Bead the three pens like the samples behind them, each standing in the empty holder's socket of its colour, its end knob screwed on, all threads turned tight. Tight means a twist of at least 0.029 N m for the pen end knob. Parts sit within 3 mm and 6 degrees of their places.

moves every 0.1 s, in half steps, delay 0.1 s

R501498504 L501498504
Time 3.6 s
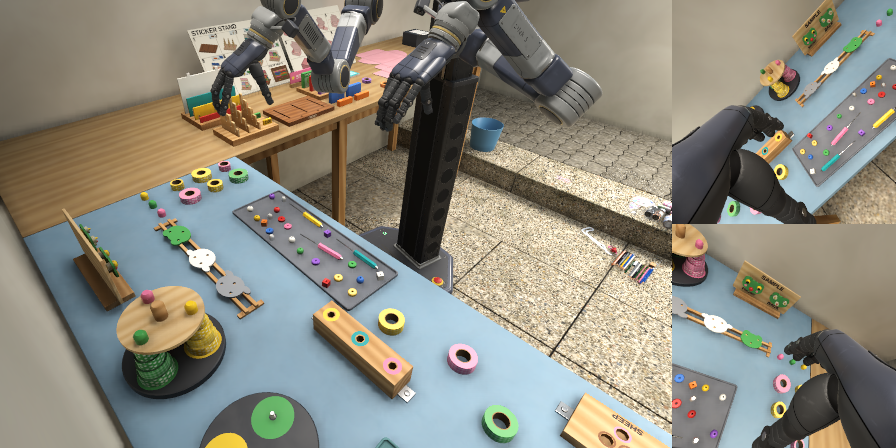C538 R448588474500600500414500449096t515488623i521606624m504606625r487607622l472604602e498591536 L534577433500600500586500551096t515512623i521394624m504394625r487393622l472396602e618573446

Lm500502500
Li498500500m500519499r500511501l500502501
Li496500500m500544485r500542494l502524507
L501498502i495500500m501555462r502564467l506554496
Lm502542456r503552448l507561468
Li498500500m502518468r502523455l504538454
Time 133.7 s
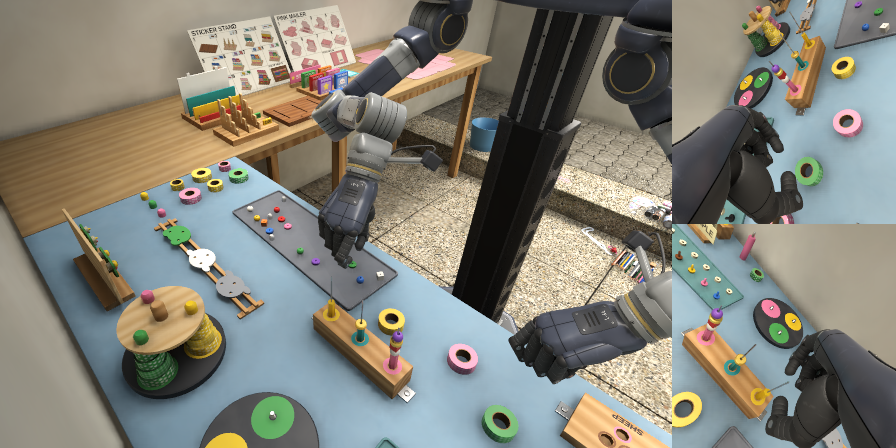C538 R504617380499600497453496412014t517526606i517568608m507543574r491540566l479539559e501595477 L573626328497600501599503489013t518473607i517433608m507456574r490460566l479461559e659597366

R452500598502496499500
R452498598501494502500
R452498596501494502500e513514588
R452500596502496499500e516510584
R452500596502496499500e525510581
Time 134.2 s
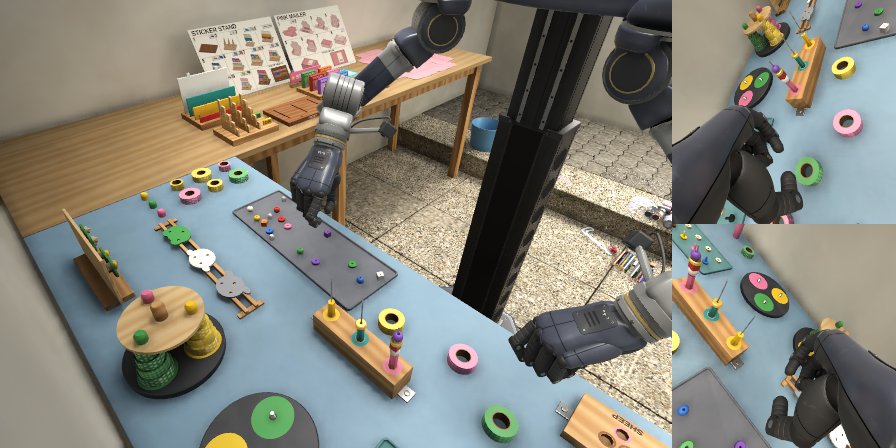C538 R491617407499600497457497410014t517526606i517568608m507543574r491540566l479539559e504601502 L573626328497600501599503489013t518473607i517433608m507456574r490460566l479461559e659597366

R452500596502494499500e531510574
R454500597e534506570
R452502598500496500500e536504565
R453508596500494500500e537504558
R456524590
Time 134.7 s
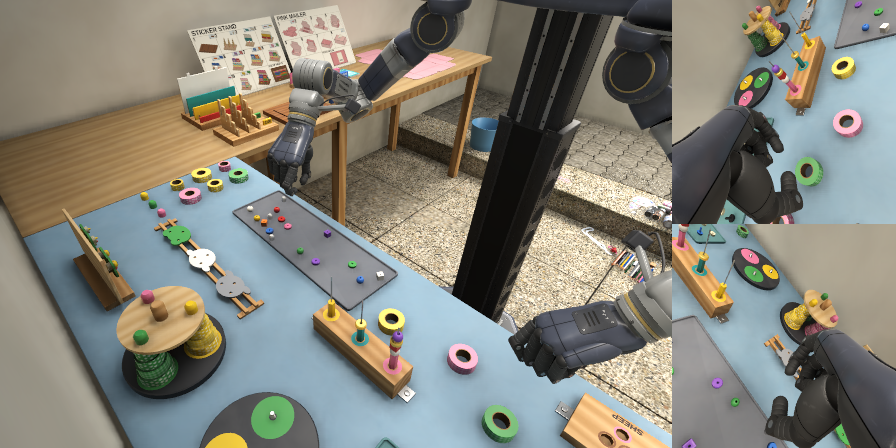C538 R477618433499600497461497408014t517526606i517568608m507543574r491540566l479539559e515603522 L573626328497600501599503489013t518473607i517433608m507456574r490460566l479461559e659597366

R459544582503496501500
R466566569
R475584549500498500500
R486596530e551528498
R495598513e542524491
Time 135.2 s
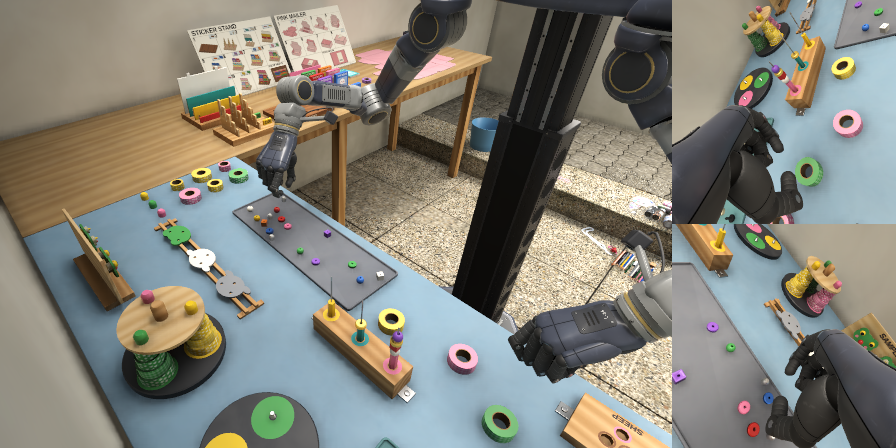C538 R469638449499600497463497407014t517526606i517568608m507543574r491540566l479539559e530610526 L573626328497600501599503489013t518473607i517433608m507456574r490460566l479461559e659597366

R500578504
R501552502
R501524502
R503506501
hold
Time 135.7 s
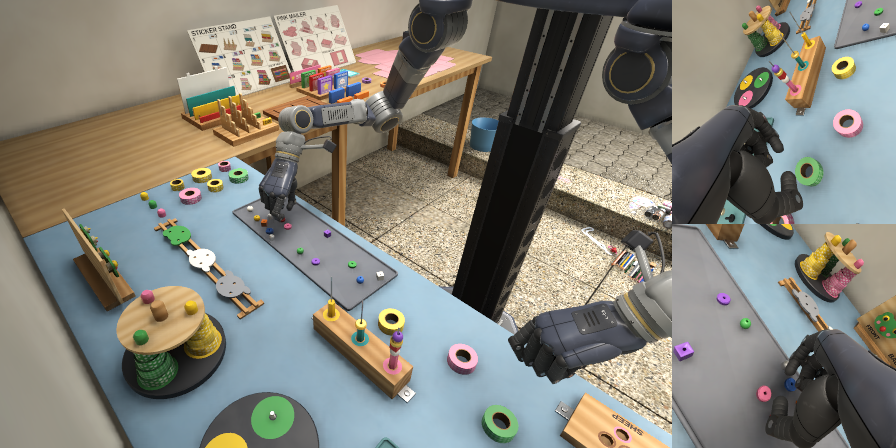C538 R469650450499600497463497407014t517526606i517568608m507543574r491540566l479539559e535613524 L573626328497600501599503489013t518473607i517433608m507456574r490460566l479461559e659597366

R501498502
R501502502
R501522502
R502542499
R502544499
R501536502
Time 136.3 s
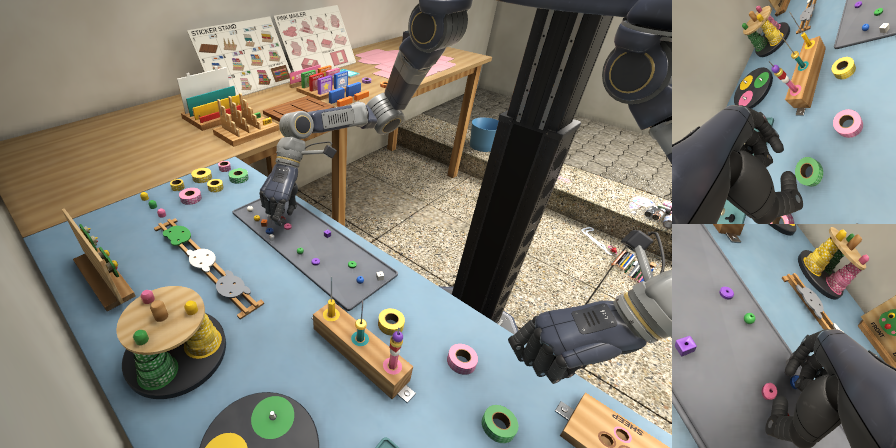C538 R469657449499600497463497407014t517526606i517568608m507543574r491540566l479539559e537615522 L573626328497600501599503489013t518473607i517433608m507456574r490460566l479461559e659597366

R501520502
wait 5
R503498501
hold
hold
hold
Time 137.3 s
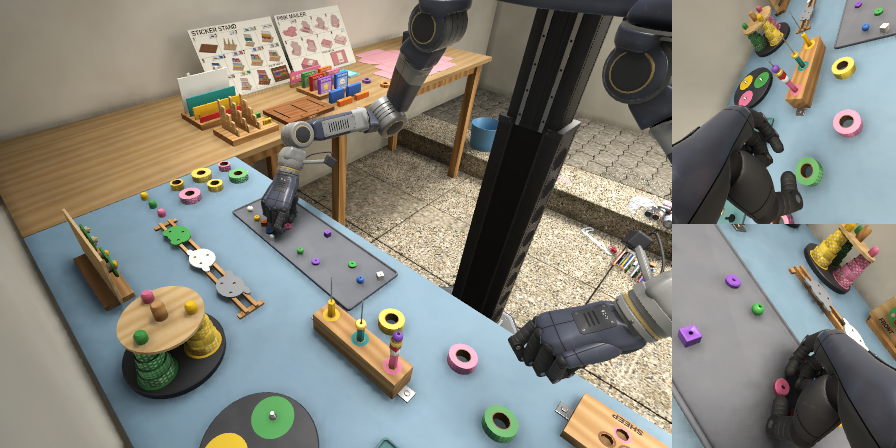C538 R469660449499600497463497407014t517526606i517568608m507543574r491540566l479539559e538615522 L573626328497600501599503489013t518473607i517433608m507456574r490460566l479461559e659597366

Rt500505500i500495500
hold
Ri500495500
Ri501495500
Ri501495500
Rt501501500i501495500
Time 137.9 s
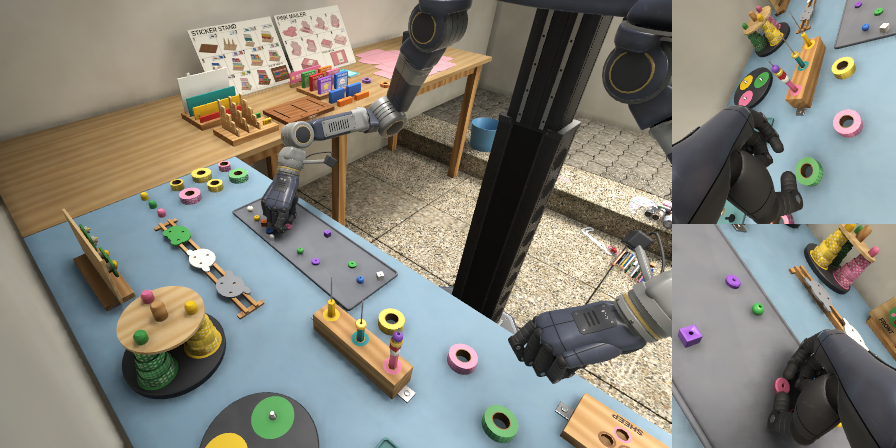C538 R469660449499600497463497407006t517531607i518561608m507543574r491540566l479539559e538615522 L573626328497600501599503489013t518473607i517433608m507456574r490460566l479461559e659597366

Rt501499499i500499499
Rt501502498i500498498m500500497r499501498l500500498
R501496502t500502498r500500497
R501488502t500504499i501497499m500500497l501500497
R503474497i501496499m500500497r500500497
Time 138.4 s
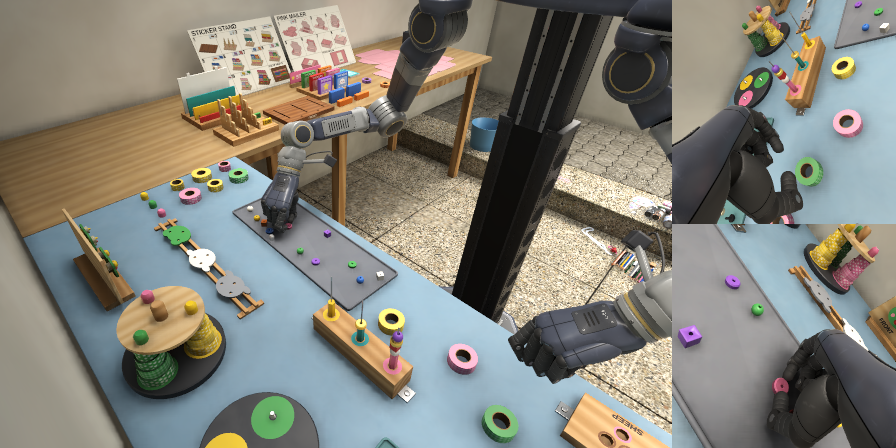C538 R469659449499600497463497407006t518531606i518561608m507543571r490540563l479539557e538615522 L573626328497600501599503489013t518473607i517433608m507456574r490460566l479461559e659597366

R509458490m500500497r500500497l501501498e484492509
R522450469m500500497l500500498
R539454442
R549458425m500501498r500501498l500501498
R553460419
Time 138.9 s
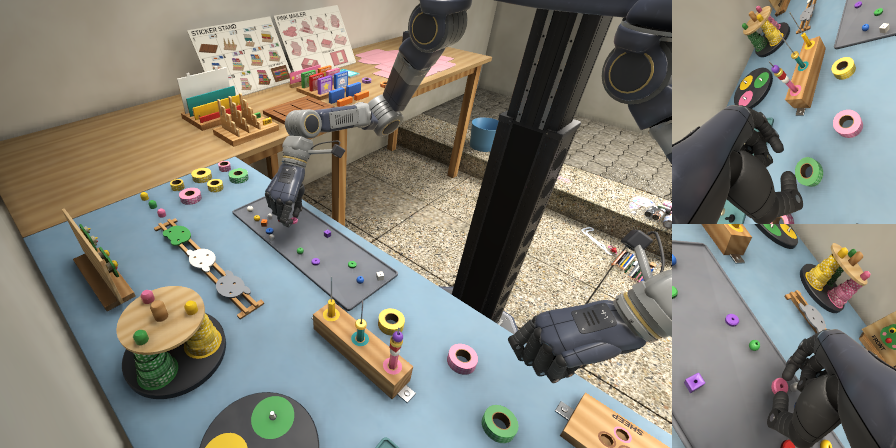C538 R476647438499600497463497407006t518531607i518561608m507544567r490540560l479540554e534615520 L573626328497600501599503489013t518473607i517433608m507456574r490460566l479461559e659597366

R553460419
R553460419
R553462419e451488462
R554462421
R552460422
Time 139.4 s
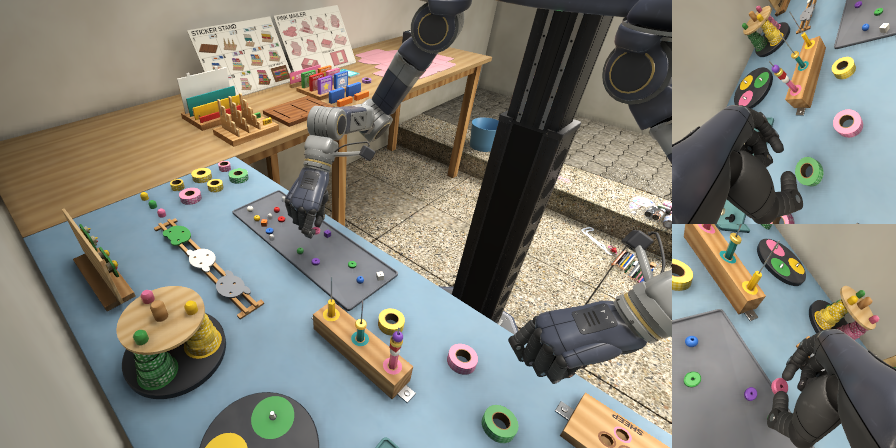C538 R491637414499600498463497407006t518531607i518561608m507544567r491541559l479541553e523613509 L573626328497600501599503489013t518473607i517433608m507456574r490460566l479461559e659597366

R551460420
R552462417
R552464417e448470422
R551466416e454464415
R546470413e466464410
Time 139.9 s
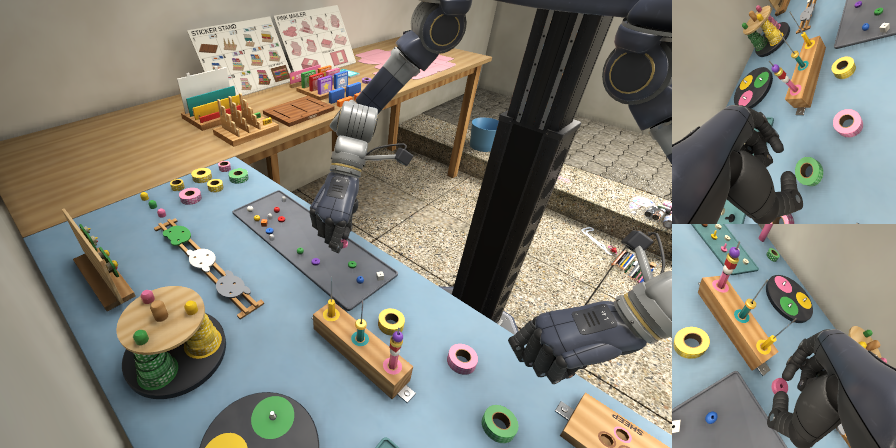C538 R505626391499600498463497407006t518531607i518561608m507544567r491541559l479541553e509606489 L573626328497600501599503489013t518473607i517433608m507456574r490460566l479461559e659597366

R543474410e478462407
R542478409e488460405
R538484406e498460408
R534490405e507460408
R530494405
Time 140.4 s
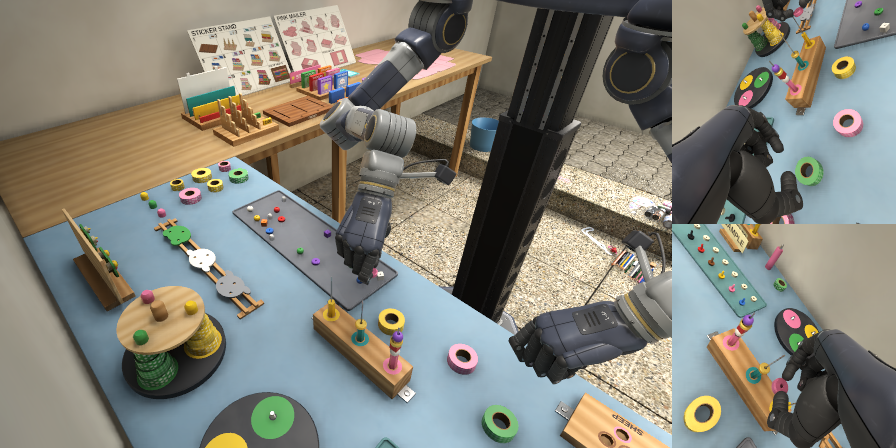C538 R516622364499600498463498407006t518531607i518561608m507544567r491541559l479541553e507595463 L573626328497600501599503489013t518473607i517433608m507456574r490460566l479461559e659597366

R525496405
R520498418
R515500442
R508500468
R502498490
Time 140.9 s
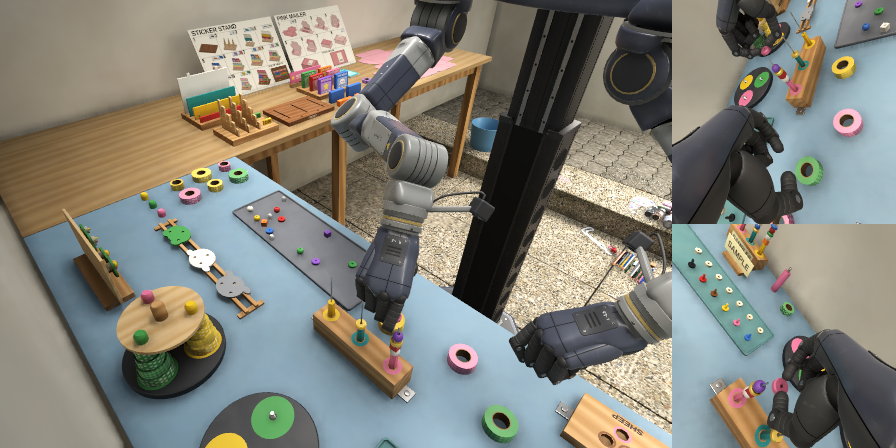C538 R521621344499600498463498407006t518531607i518561608m507544567r491541559l479541553e513586445 L573626328497600501599503489013t518473607i517433608m507456574r490460566l479461559e659597366

R498498501
hold
hold
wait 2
R500500504
hold
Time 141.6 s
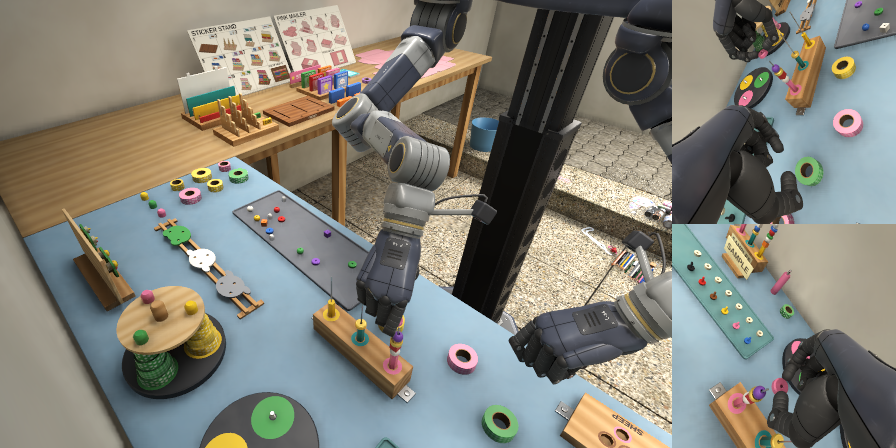C538 R521621344499600497463497407006t518531607i518561608m507544567r491541559l479541553e513586445 L573626328497600501599503489013t518473607i517433608m507456574r490460566l479461559e659597366

hold
hold
R505502502
R509506501t499502499i501495498r499501500
R507508501
R503508503
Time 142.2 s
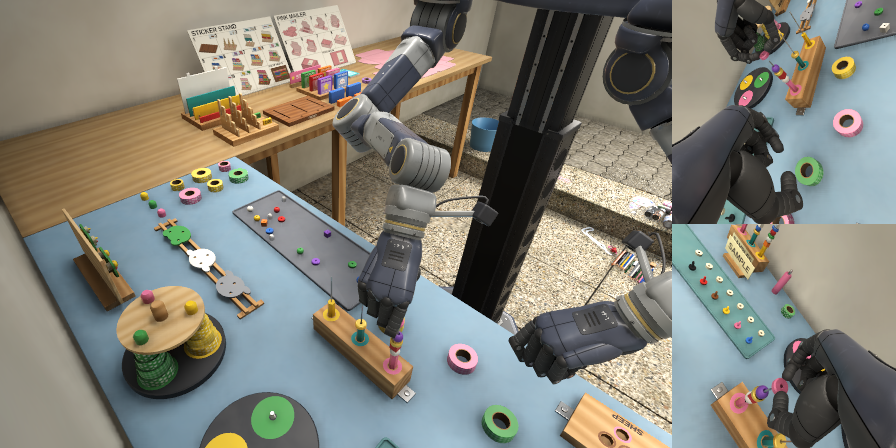C538 R522622344499600497463497407006t518531607i519561608m507544567r490541559l479541553e514587445 L573626328497600501599503489013t518473607i517433608m507456574r490460566l479461559e659597366

R502508504
R500506504
R499506503
R499506503
R501508502
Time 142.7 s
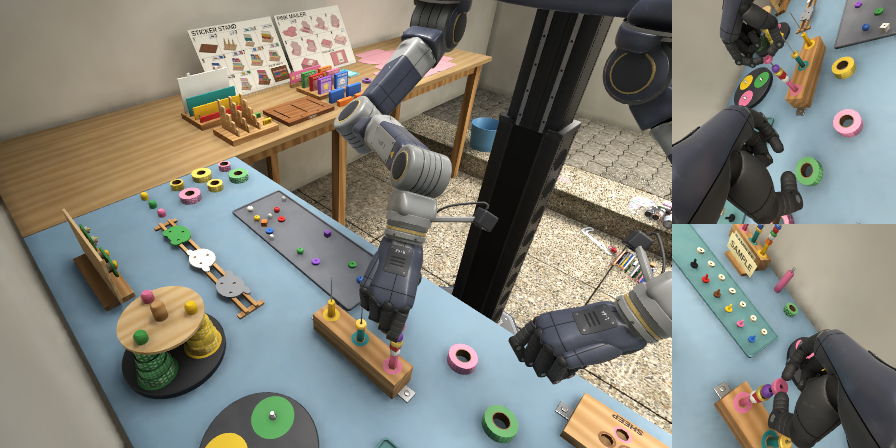C538 R522625344499600497463497407006t517531607i519560608m507544567r490542559l479541553e514588446 L573626328497600501599503489013t518473607i517433608m507456574r490460566l479461559e659597366

R499510503
R500510504
R500510504
hold
R501502502
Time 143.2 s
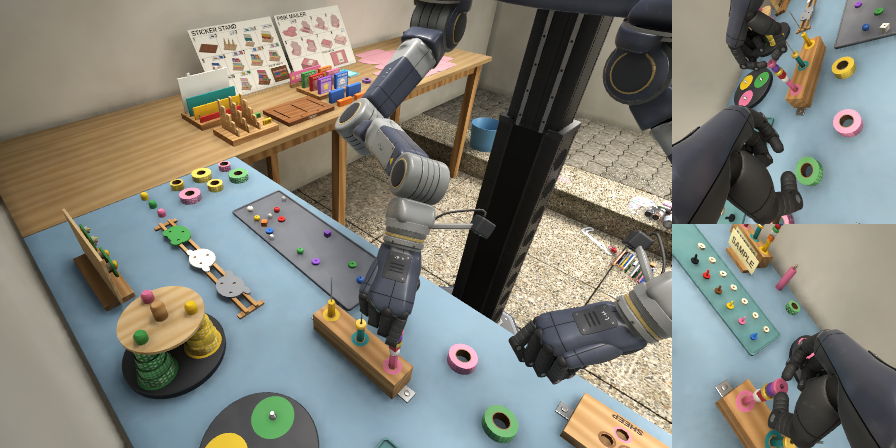C538 R522628344499600497463497407006t517531607i519560608m507544567r490542559l479541553e515589446 L573626328497600501599503489013t518473607i517433608m507456574r490460566l479461559e659597366

hold
hold
Ri500497498
Rt500501499i500499499
Rt500499500i500501500
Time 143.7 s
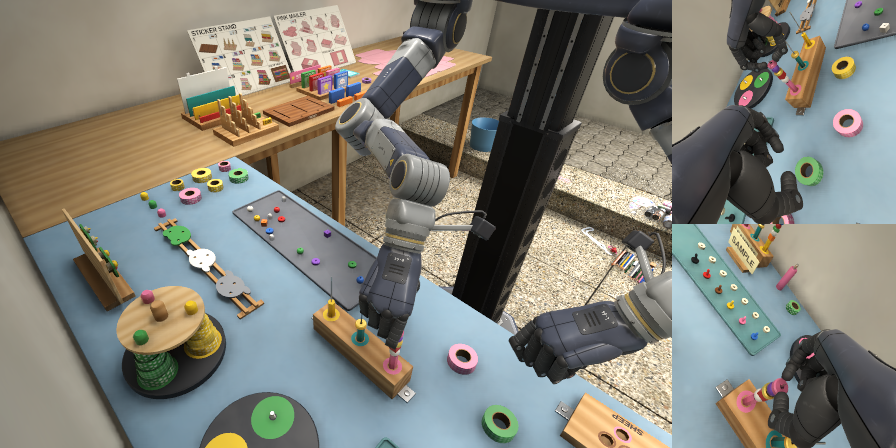C538 R522628343499600497463497407006t517531607i518561608m507544567r490542559l479541553e515589446 L573626328497600501599503489013t518473607i517433608m507456574r490460566l479461559e659597366

Rt500497500i500502500
Rt500495501i500504500
Rt500496500i500506500m500500502r500500501l500499501
Rt500498500i499504500m500499504r500500503
Rt500500499m500499505r500500504l500499502
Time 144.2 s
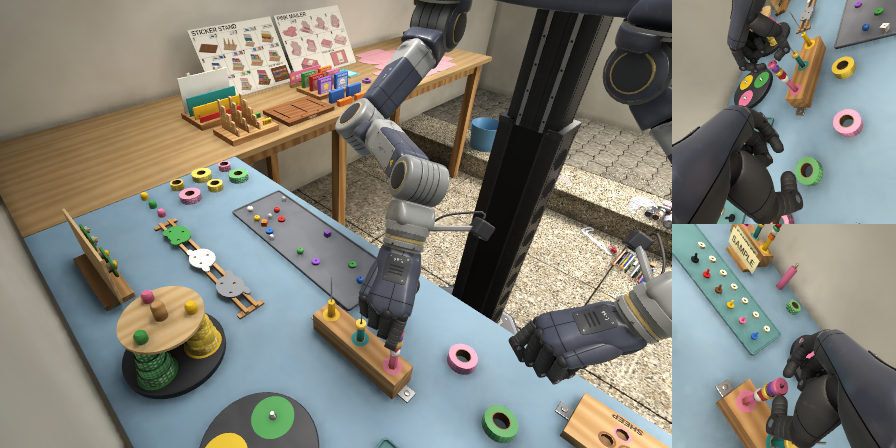C538 R522628343499600497463497407014t517526607i518566608m507544568r490541560l478540554e515589446 L573626328497600501599503489013t518473607i517433608m507456574r490460566l479461559e659597366

Rm500499505
Rr500500502l500500502
R499494503r500500502
R499482503m500500501l500500502e493486494
R500468504r500500502
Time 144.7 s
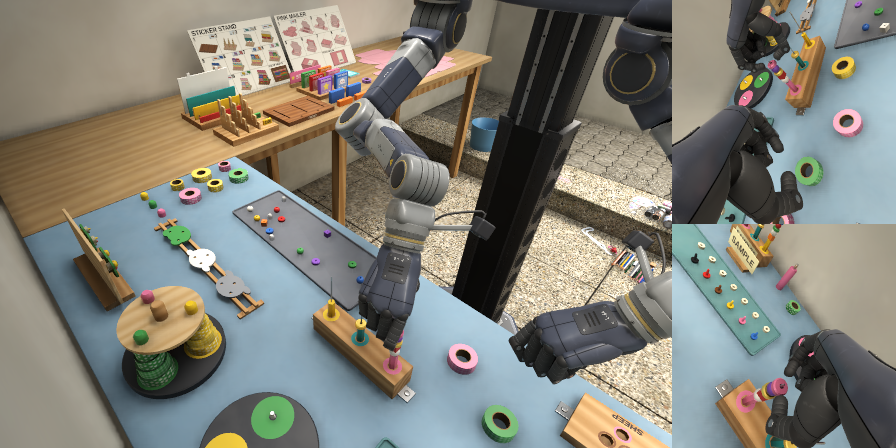C538 R522627343499600497463497407013t517527606i518567608m507543573r490541564l478540557e514588446 L573626328497600501599503489013t518473607i517433608m507456574r490460566l479461559e659597366

R499454507r500499501l501500502
R495448513500498500500r500499501
R481464538500494500500r500499501
R466486564500488500500l500499501
R454496582502484499500
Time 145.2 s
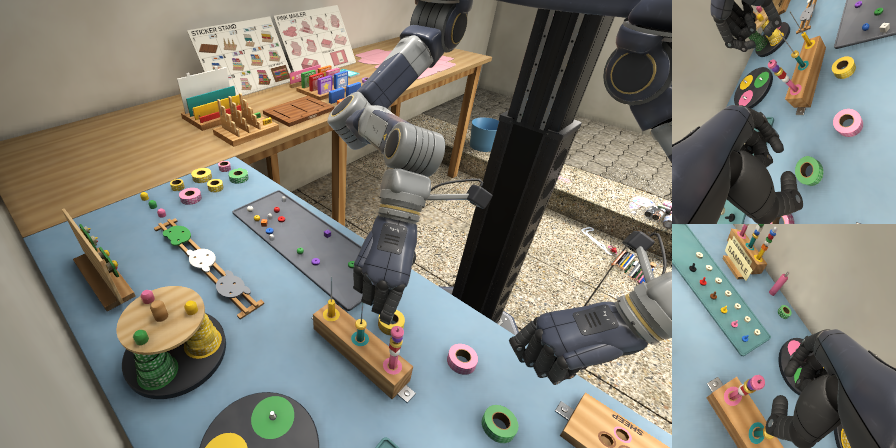C538 R518617351498600497468497405013t517527606i518567608m507543574r490540566l479540559e509588452 L573626328497600501599503489013t518473607i517433608m507456574r490460566l479461559e659597366

R447498592502482499500e463526583
R449500595500480500500e467524587
R449500595500480500500
R448500593502482499500
R448498593502482499500
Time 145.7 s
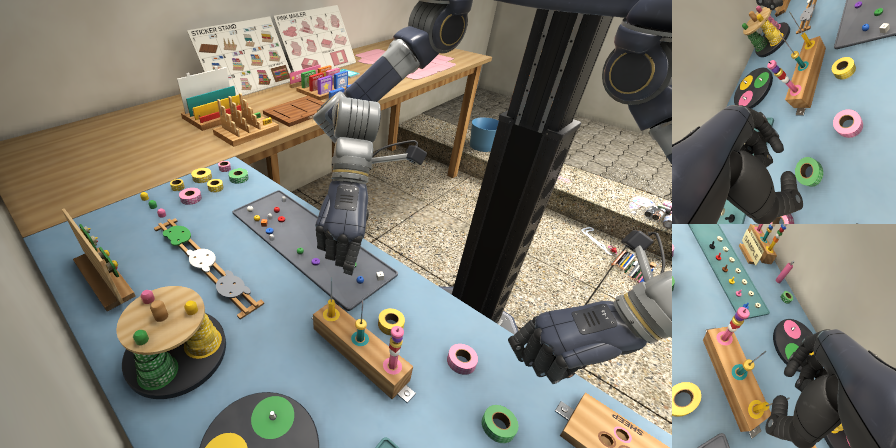C538 R503617376499600497485497401013t517527606i518567608m507543574r490540566l478539559e502596476 L573626328497600501599503489013t518473607i517433608m507456574r490460566l479461559e659597366

R448498593500480500500
R448500593502480499500e499510576
R448500593502482499500e500504572
R448500593502482499500
R448498593500480500500
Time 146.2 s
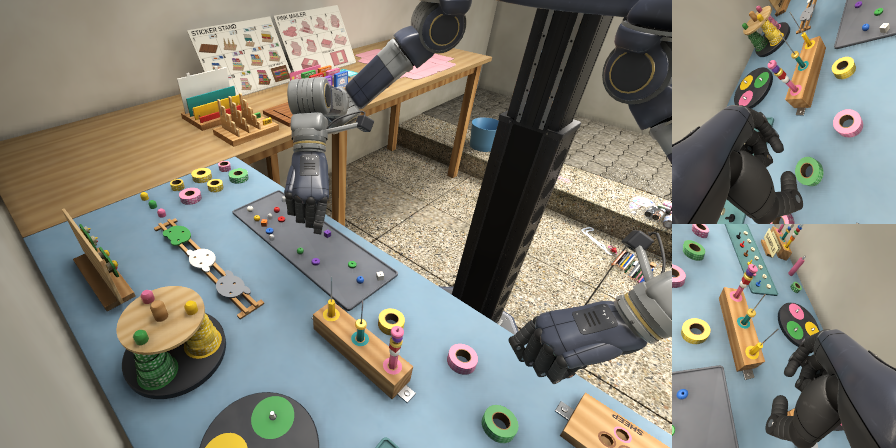C538 R488617402500600497503497400013t517527606i518567608m507543574r490540566l478539559e503600497 L573626328497600501599503489013t518473607i517433608m507456574r490460566l479461559e659597366

R448498593500480500500
R448500593502482499500
R448500593502482499500e500488546
R448500593502482499500
R448500593501480502500
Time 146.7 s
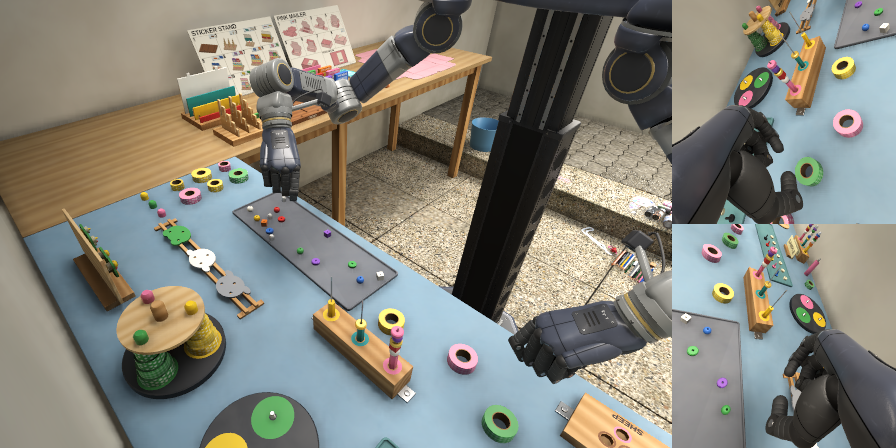C538 R474617428501600497521497402013t517527606i518567608m507543574r490540566l478539559e505599511 L573626328497600501599503489013t518473607i517433608m507456574r490460566l479461559e659597366

R450502593501480502500
R450508593502482499500
R452524587502482499500e496480526
R455544580500482500500e498486520
R464568563e505502513
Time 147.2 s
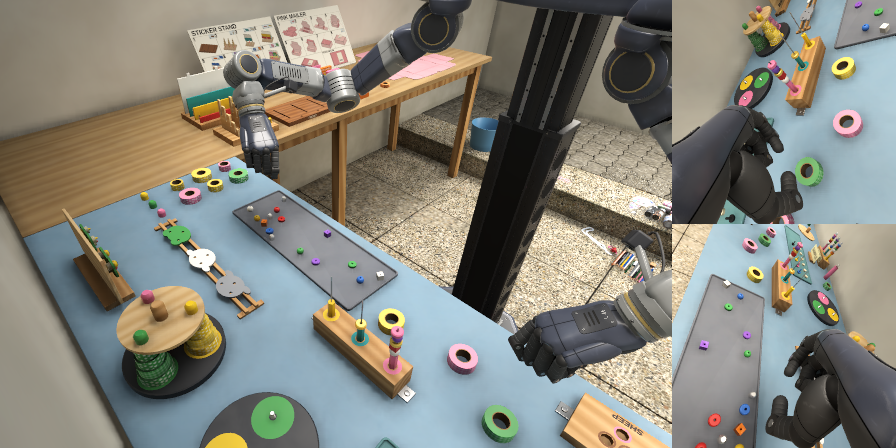C538 R460623452501600497538497408013t517527606i518567608m507543574r490540566l478539559e505595519 L573626328497600501599503489013t518473607i517433608m507456574r490460566l479461559e659597366

R476586545e514514503
R487596527e517520495
R496594512
R502576504
R501552502501498502500
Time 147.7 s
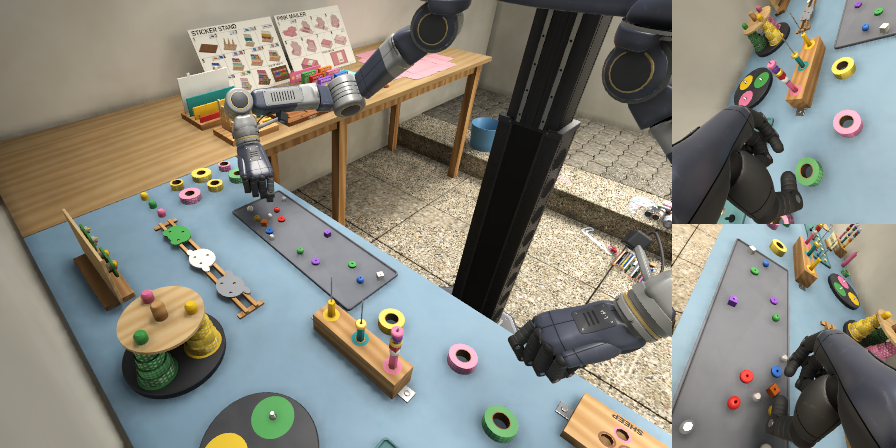C538 R456647459501600497539497408013t517527606i518567608m507543574r490540566l478539559e509600518 L573626328497600501599503489013t518473607i517433608m507456574r490460566l479461559e659597366

R501526502
hold
hold
hold
hold
hold
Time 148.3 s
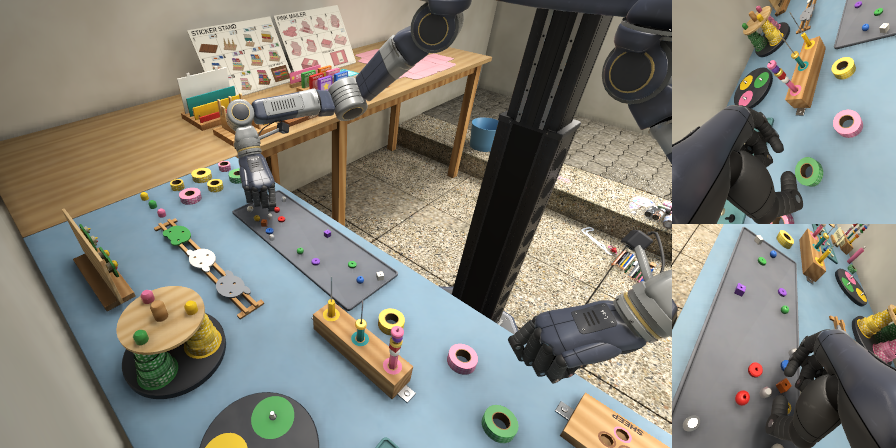C538 R456650459501600498540497408013t517527606i518567608m507543574r490540566l478539559e510601517 L573626328497600501599503489013t518473607i517433608m507456574r490460566l479461559e659597366

R502498499
hold
R502498499
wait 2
R503522501
R503544501
R503546501
R503536501
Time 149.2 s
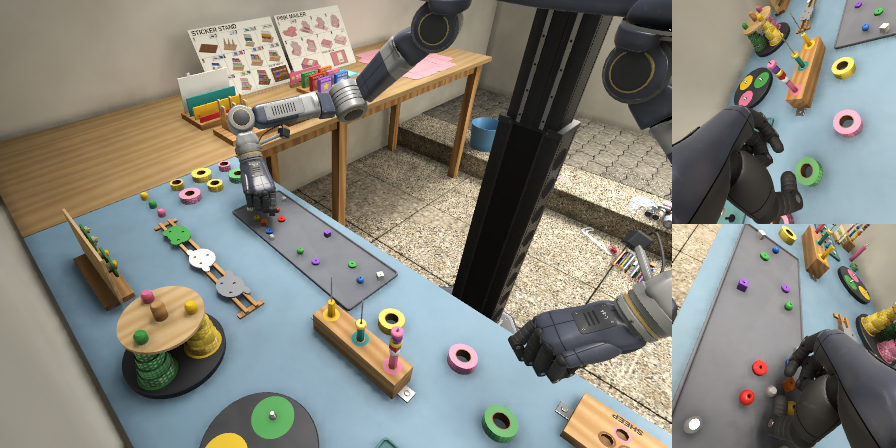C538 R456657459501600498540497408013t517527606i518567608m507543574r490540566l478539559e510602515 L573626328497600501599503489013t518473607i517433608m507456574r490460566l479461559e659597366

R503520501
R503506501
hold
hold
Rt500504500i500495500
Rt500505500
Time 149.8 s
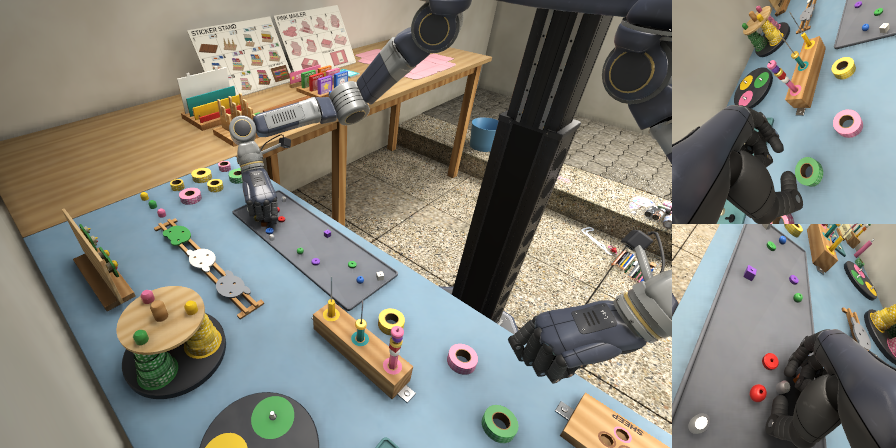C538 R457661459501600498540497408013t517527606i518566608m507543574r490540566l478539559e511603514 L573626328497600501599503489013t518473607i517433608m507456574r490460566l479461559e659597366

Ri500494500
Rt500503500i501494500
Ri501494500
Rt500502500i501494500
Rt500498499i500499499
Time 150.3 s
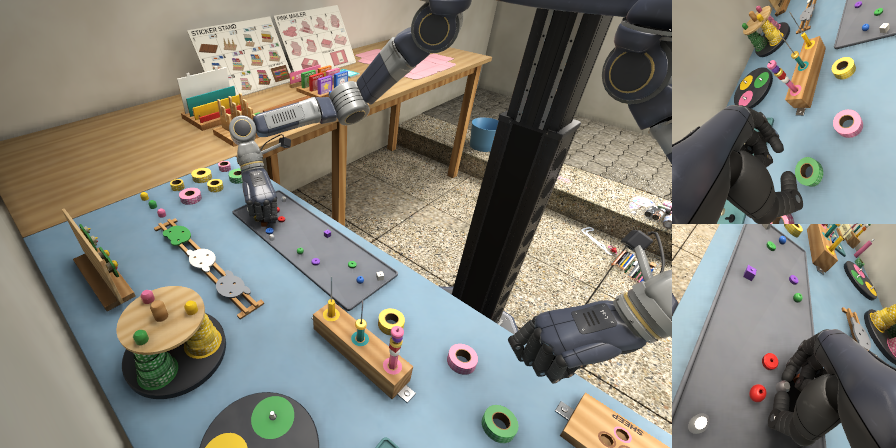C538 R457661459501600498540497408003t517532607i518558609m507543574r490540566l478539559e511603514 L573626328497600501599503489013t518473607i517433608m507456574r490460566l479461559e659597366

Rt501501498i501498497m500500499r500500499l501500499
R501498502t501502498m500500497r500500497l501501497
R501490502t500504499i500497499
R502480499t500502500m500500497r500500497l501500497
R507464491m500500497r500500497l500500498
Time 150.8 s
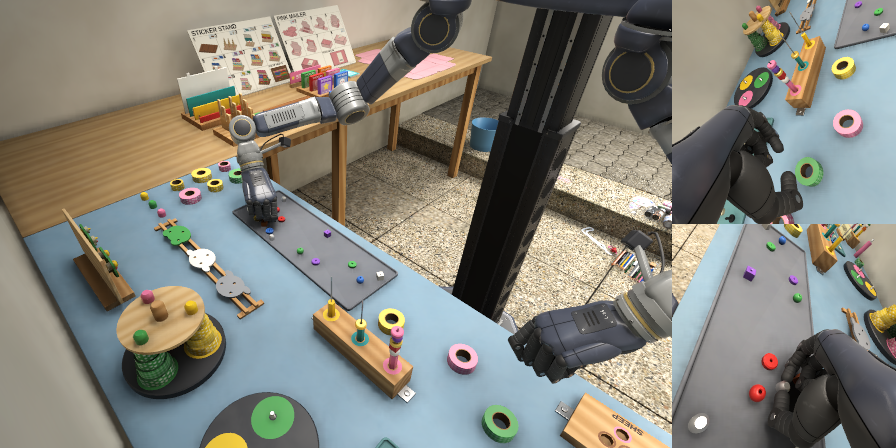C538 R456659459501600498540497408002t518533606i519557608m507543571r490540563l479540557e511603515 L573626328497600501599503489013t518473607i517433608m507456574r490460566l479461559e659597366

R515452479500498500500m500500497l500500498e494492507
R528454453m500500497r500501498l500501498e496496500
R543460428500498500500
R551464414500496500500
R550466412500496500500m500501499r500501498
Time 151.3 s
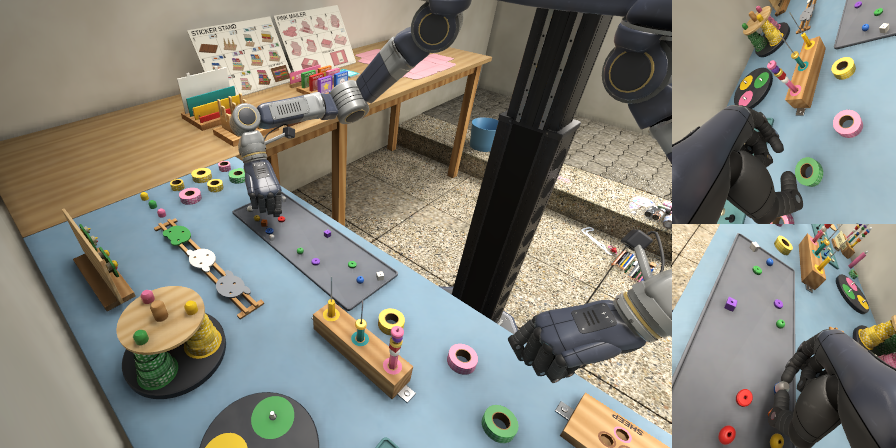C538 R464648446500600498541498409002t518533606i518557608m507543567r490541560l479540554e510603513 L573626328497600501599503489013t518473607i517433608m507456574r490460566l479461559e659597366

R550466412499496498500
R551464414499496498500e482494467
R551464414500496500500e479490465
R551466414498496501500e478490457
R549466414498496501500e478488453
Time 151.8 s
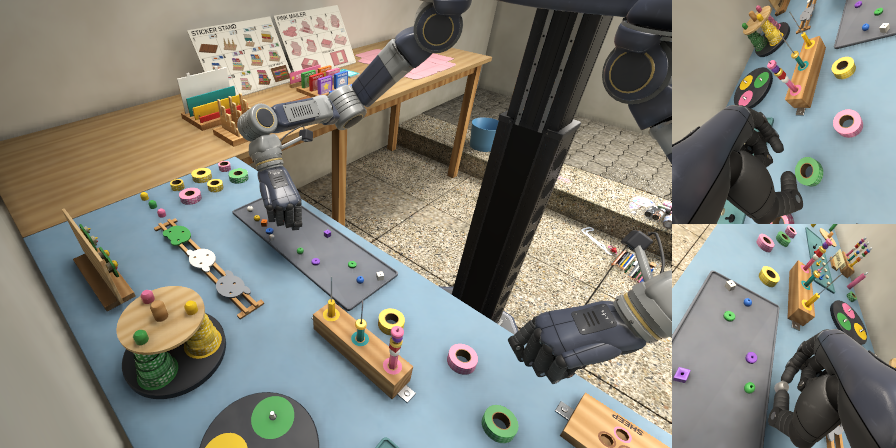C538 R477638421501600498545498411002t518533606i518557608m507544566r490542559l479540554e506602503 L573626328497600501599503489013t518473607i517433608m507456574r490460566l479461559e659597366

R549464414e478484447
R549464414500496500500e478480442
R551466414e480476437
R550466412497496499500e483474433
R550468412e486474430
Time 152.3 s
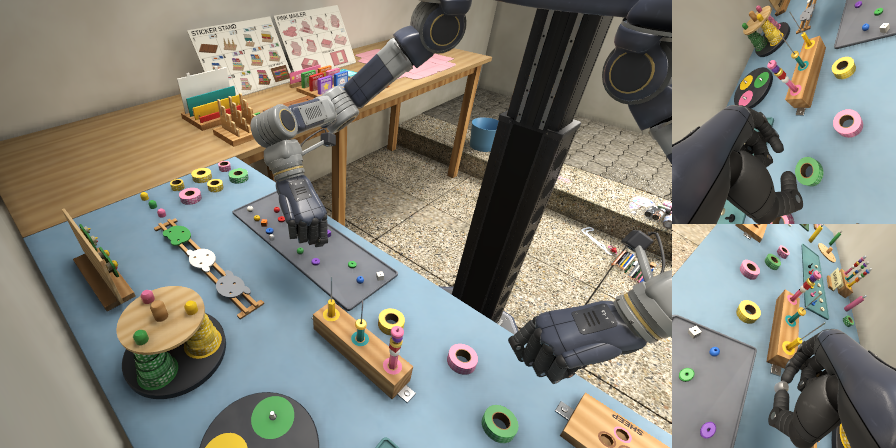C538 R491629396501600499548498412002t518533606i518557608m507544566r490542559l479540554e500596486 L573626328497600501599503489013t518473607i517433608m507456574r490460566l479461559e659597366

R551472414498496501500e492472425
R551476414e498470423
R550480412498498501500
R552484411500496500500
R552488411500496500500
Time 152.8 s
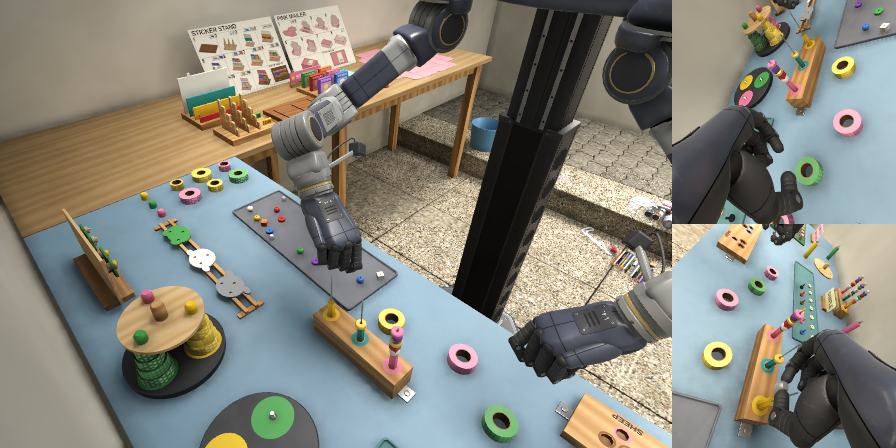C538 R505622371501600498551498414002t518533606i518557608m507544566r490542559l479540554e500587464 L573626328497600501599503489013t518473607i517433608m507456574r490460566l479461559e659597366

R551492409498496501500
R550496412
R549498416497498499500
R538498436497498499500
R525498457498498501500
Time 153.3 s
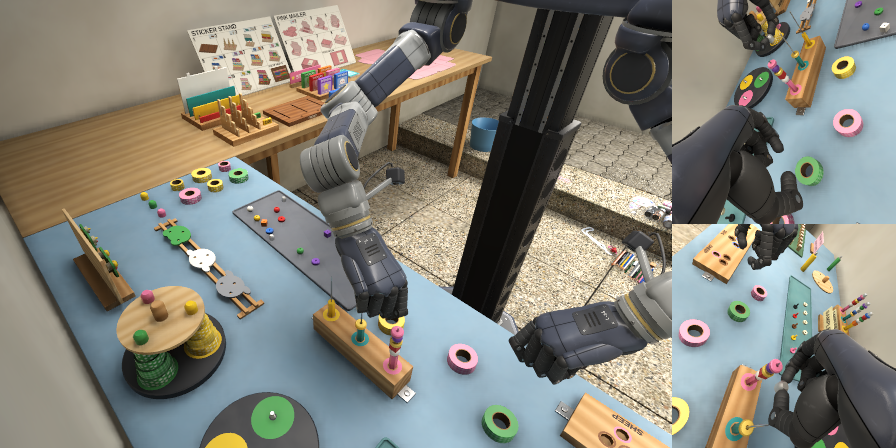C538 R519621346502600499554498416002t518533606i518557608m507544566r490542559l479540554e511578442 L573626328497600501599503489013t518473607i517433608m507456574r490460566l479461559e659597366

R511498480
hold
hold
hold
hold
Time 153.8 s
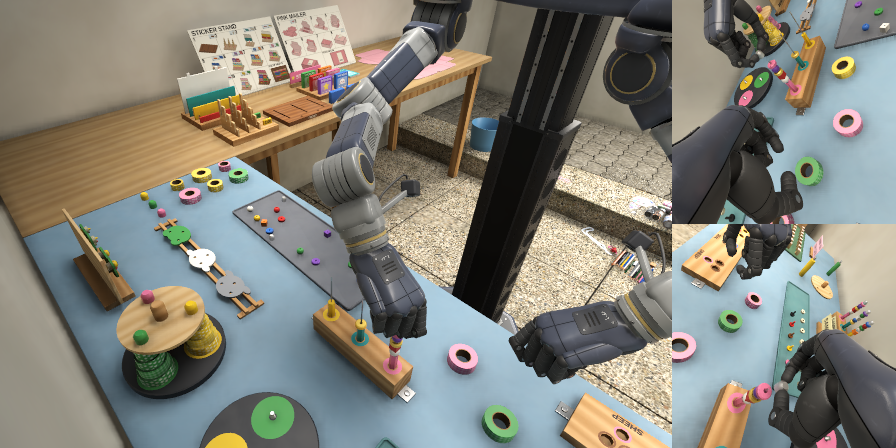C538 R521621341502600498554498416002t518533606i518557608m507544566r490542559l479540554e513576439 L573626328497600501599503489013t518473607i517433608m507456574r490460566l479461559e659597366

hold
R500500504
Re497494499
R498498505
hold
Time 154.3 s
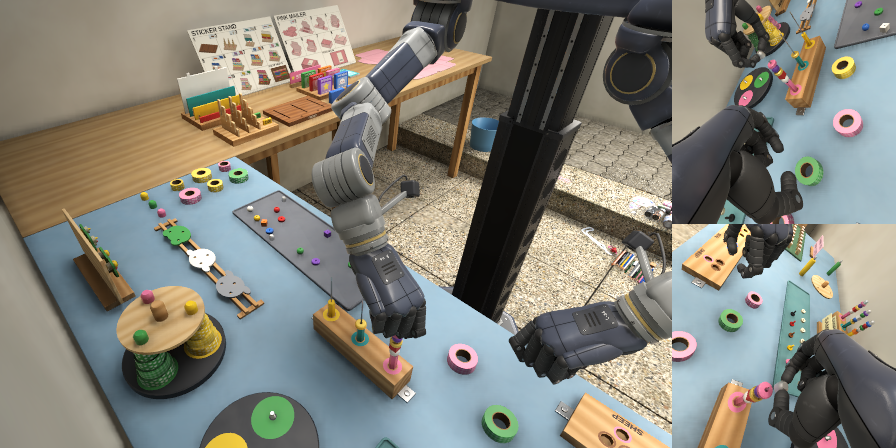C538 R521621341501600498555498416002t518533606i518557608m507544566r490542559l479540554e513576439 L573626328497600501599503489013t518473607i517433608m507456574r490460566l479461559e659597366

hold
R502498504
R504500505
R510504509
R511506511
R505508507
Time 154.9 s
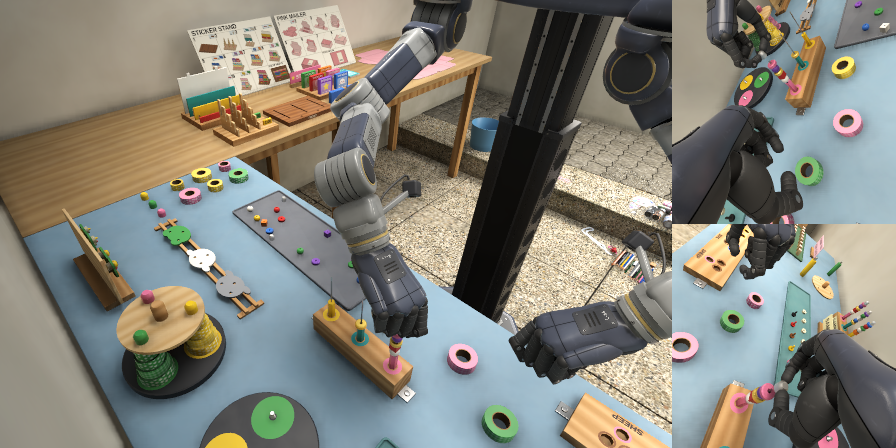C538 R522622342501600498554498416002t518533606i518557608m507544566r490542559l479540554e512577440 L573626328497600501599503489013t518473607i517433608m507456574r490460566l479461559e659597366

R502508504
R502508504
R502506504
R500504504
R500504504
